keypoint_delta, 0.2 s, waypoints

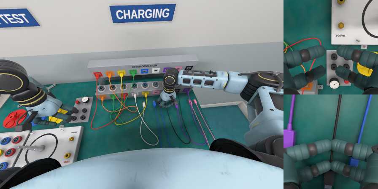R 157 553 266, 7 97 -24, -96 0 -27, 0, tips 19 -6 109, 19 6 109, -19 6 109, -19 -7 109. L -322 386 116, 2 98 -20, -100 0 -10, 14, tips 19 15 109, 19 -15 109, -19 -15 109, -19 15 109. Base. Head -6 57. Camera 1331, 0 84 54, 100 0 0

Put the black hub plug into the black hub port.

R500499500499501500499501500t500503498i500496497m500495497r500504497 L500500500505500500496500500t500500500i500500500m500500500r500500500 B500500500
